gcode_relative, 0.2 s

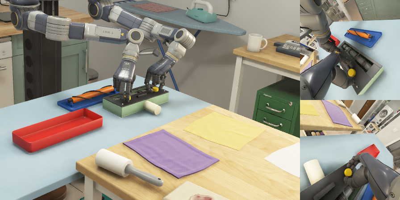R 620 -85 67, 0 0 -100, 52 -86 0, 31, tips 15 24 125, 24 70 125, 6 70 126, -10 40 66, -21 39 60. L 619 75 68, 0 0 -100, 27 96 0, 31, tips 14 -23 125, 23 -70 126, 6 -70 125, -10 -40 66, -21 -40 59. Base. Camera 1862 -1255 768, -64 67 -38, 70 71 7

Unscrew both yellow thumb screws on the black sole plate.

T1 G91 G1 X0.0 Y0.4 Z-0.2 A0.0 B0.0 C0.2 S19.3
T1 M100 (thumb) 0.1 2.9 0.0
T1 M100 (index) 0.0 -2.5 0.0
T1 M100 (middle) 0.5 -3.0 0.0
T2 G91 G1 X-0.7 Y0.5 Z-0.1 A-0.1 B0.1 C0.4 S19.4
T2 M100 (thumb) 0.5 -2.9 0.0
T2 M100 (index) 0.0 3.5 0.0
T2 M100 (middle) 0.0 2.5 0.0
